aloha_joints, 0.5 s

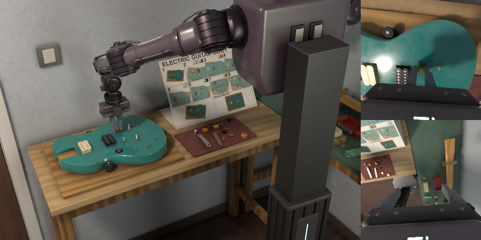R joints -12 120 15 124 -73 25 135, 378 -346 408, 0 0 -100, 0 -100 0, 110. L joints 57 49 -78 53 -66 -8 95, 513 435 90, 0 0 -100, 9 -100 0, 17. Torso joints 924. Base. Camera -990 733 1045, 80 -30 -52, -37 -93 -3
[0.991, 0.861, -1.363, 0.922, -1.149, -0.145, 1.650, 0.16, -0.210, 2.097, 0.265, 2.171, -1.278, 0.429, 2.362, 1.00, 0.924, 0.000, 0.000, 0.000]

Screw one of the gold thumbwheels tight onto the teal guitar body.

[0.984, 0.849, -1.366, 0.902, -1.138, -0.141, 1.641, 0.00, -0.213, 2.099, 0.267, 2.169, -1.277, 0.430, 2.363, 1.00, 0.924, 0.000, 0.000, 0.000]
